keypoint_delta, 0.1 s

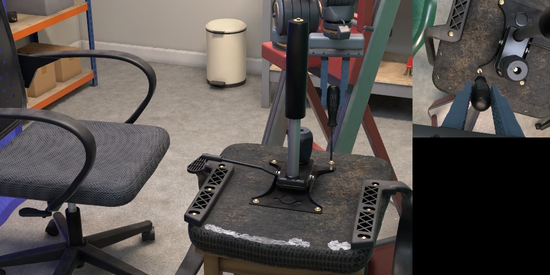R 305 621 1601, 0 100 -1, -99 0 14, 33. Camera 1443, -1 41 91, 100 2 0

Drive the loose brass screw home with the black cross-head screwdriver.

R500505500490500501510500498
